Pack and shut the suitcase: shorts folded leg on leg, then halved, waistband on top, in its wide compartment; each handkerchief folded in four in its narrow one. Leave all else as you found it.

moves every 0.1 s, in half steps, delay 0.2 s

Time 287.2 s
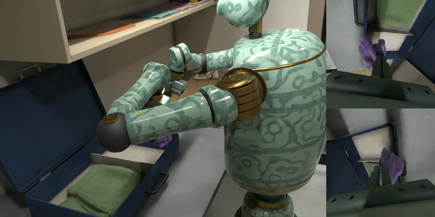C523 R487623533461592508584539463008e534600591 L476624508480588543415462538002e463589418

R468506544506500513500e526520517 L468506544506500513500
R459512553507500514500e530534512 L458512551507500514500
R452518554505500515500e532552502 L452516554507500514500
R448526553505500515500e532562494 L446524554508500516500
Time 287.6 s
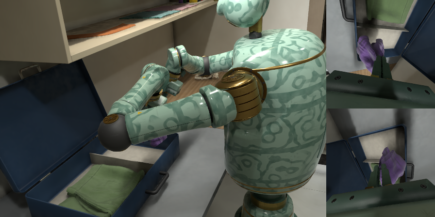C523 R480624542454588511581547465008e539605594 L469626517472584546419454535002e463593424

R443532552508500516500 L443530552508500516500
R439538544509500518500 L439536544509500518500
R436540537508500521500e520548482 L436538537509500520500
R433542532508500521500e515540480 L433542532509500520500
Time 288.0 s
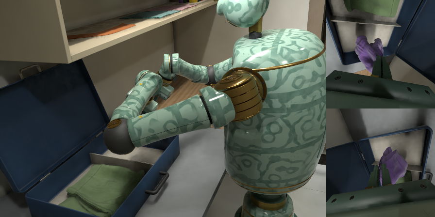C523 R468631553445582515575557467008e545617592 L457632528463578550425443533002e464600430

R431542528507500519500 L432542530509500518500
R431542528507500519500 L431542528509500518500
R433542527507500519500 L431542528509500518500
R435540526507500519500 L433542527508500516500
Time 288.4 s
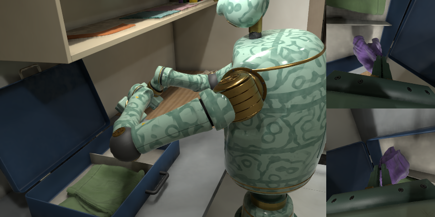C523 R453641560435573519567568471008e547623588 L443642535453570554433432530002e467607433

R436538524508500516500 L437538526507500514500
R442536523505500515500 L440534524507500514500
R446532521504500514500 L446532521507500514500
R453526518503500512500 L454528520506500513500
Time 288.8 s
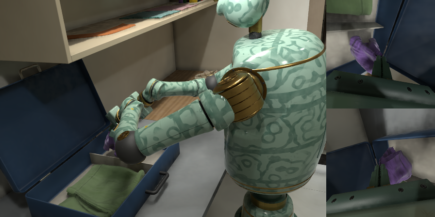C523 R440649566427564523559576474003e545624585 L429650541446562557441424526002e469612438

R460522514503498512500 L459522517505500511500
R469518510502498510500 L470518512503500507500
R479512508503500505500 L479514508503500505500
R490504502 L488506503
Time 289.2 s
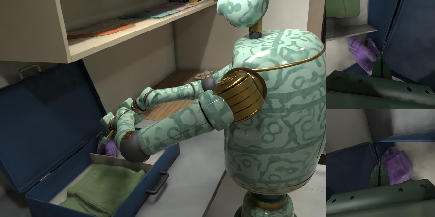C523 R430655570422558524553582477003e542624583 L420656545442556559447419524002e471614443

R497500499
hold
L502498499
hold
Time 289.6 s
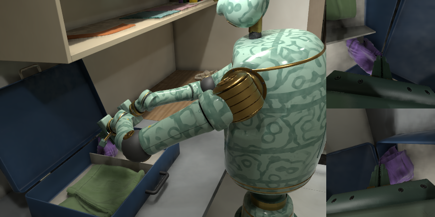C523 R430656570422557525553582478003e541623582 L419657545441555560447418523002e472614444

hold
hold
R499496498
hold
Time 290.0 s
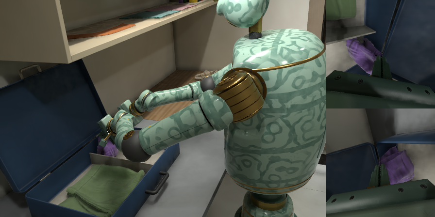C523 R430656570422557525553582477003e541623582 L419657545441555560447418523002e472614444

hold
hold
hold
R502500499
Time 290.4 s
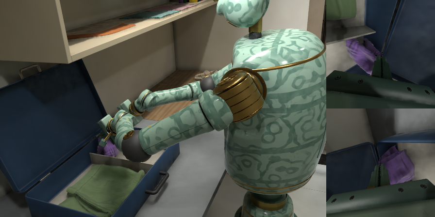C523 R429655570422557525553582477003e541623582 L419657545441555560447418523002e471614444

hold
hold
hold
hold
hold
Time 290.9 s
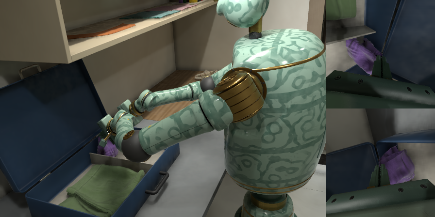C523 R429655570422557525553582477003e541623582 L419657545441555560447418523002e471614444

R510502498 L510500498
R522504494498500501500 L519502493501498502500
R531506490 L528504489500498500500e501506484
R535506486498500496500 L535504486498500496500
